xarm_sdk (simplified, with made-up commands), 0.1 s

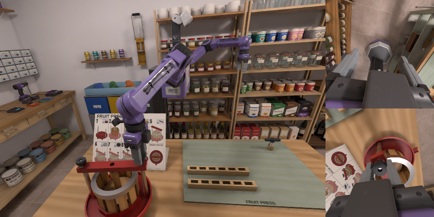R 51 -782 244, 0 -1 -100, -4 -100 0, 33. L 541 215 370, 1 0 -100, 22 -98 0, 94. Base. Camera 271 -1178 625, -27 88 -40, 96 26 -7
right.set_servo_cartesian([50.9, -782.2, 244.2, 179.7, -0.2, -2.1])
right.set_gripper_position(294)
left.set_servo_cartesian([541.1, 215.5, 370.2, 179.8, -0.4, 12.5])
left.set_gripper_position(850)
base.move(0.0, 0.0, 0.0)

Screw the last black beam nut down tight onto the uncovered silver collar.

right.set_servo_cartesian([50.7, -781.4, 243.9, 179.7, -0.2, -34.4])
right.set_gripper_position(204)
left.set_servo_cartesian([540.4, 216.1, 370.3, 179.7, -0.5, 12.5])
base.move(0.2, 0.0, 0.0)
